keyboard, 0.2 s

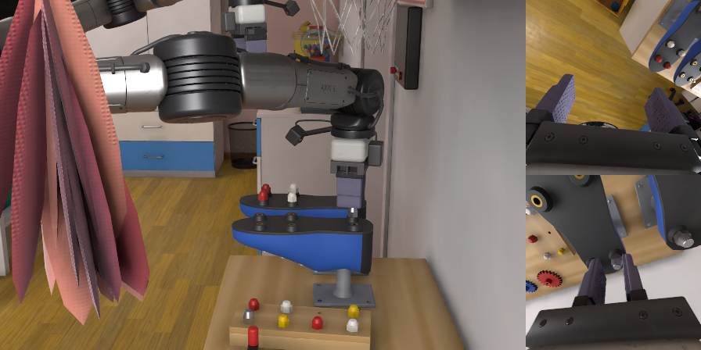R 141 330 1051, 0 100 0, 29 0 96, 25. L -27 138 1351, 5 100 -3, 27 -4 -96, 94. Camera 500, 0 27 96, 100 1 0

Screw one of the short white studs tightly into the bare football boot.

R> a18 r9 s21 q21
